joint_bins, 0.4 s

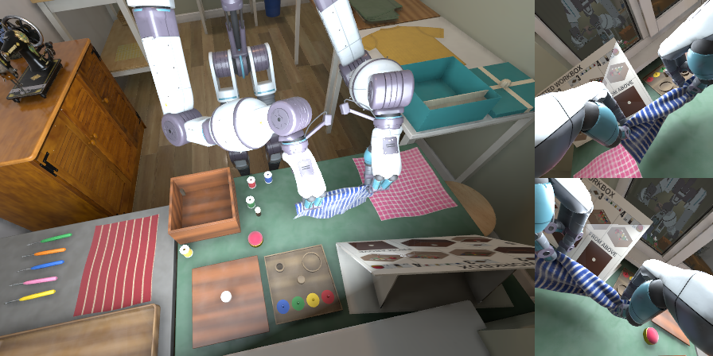R joints 43 7 -46 109 -4 -93 44, 628 102 134, 2 0 -100, 100 5 2, 0, tips 22 49 151, 25 69 153, 9 56 79. L joints 26 28 -5 120 24 -84 13, 627 278 158, 1 0 -100, -99 10 -1, 0, tips 22 -49 152, 25 -69 153, 9 -56 78. Torso joints 507. Base. Camera 939 -33 745, -56 5 -83, 18 98 -7

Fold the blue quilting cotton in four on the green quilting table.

110 139 113 135 97 157 145 0 128 128 128 128 128 128 128 128 128 90 125 136 138 114 175 125 0 128 128 128 128 128 128 128 128 128 128 128 128 128
